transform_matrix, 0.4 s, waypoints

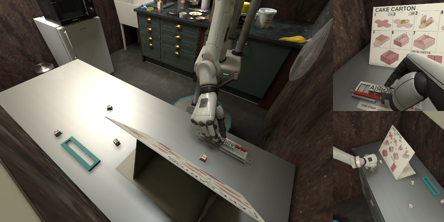R 733 127 47, 22 56 -80, 95 -31 4, 6, tips 23 46 176, 22 82 178, 9 64 89, -14 61 80, -32 60 72. Base. Camera 1152 39 585, -65 -24 -72, -34 94 1
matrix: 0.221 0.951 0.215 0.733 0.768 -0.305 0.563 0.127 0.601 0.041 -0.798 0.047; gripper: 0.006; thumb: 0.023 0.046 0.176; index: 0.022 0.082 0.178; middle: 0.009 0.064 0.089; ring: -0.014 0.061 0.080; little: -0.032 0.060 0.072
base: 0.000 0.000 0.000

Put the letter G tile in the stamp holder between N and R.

matrix: 0.221 0.952 0.213 0.733 0.771 -0.304 0.559 0.127 0.597 0.041 -0.801 0.047; gripper: 0.012; thumb: 0.022 0.041 0.176; index: 0.021 0.086 0.177; ring: -0.014 0.061 0.079; little: -0.031 0.059 0.072
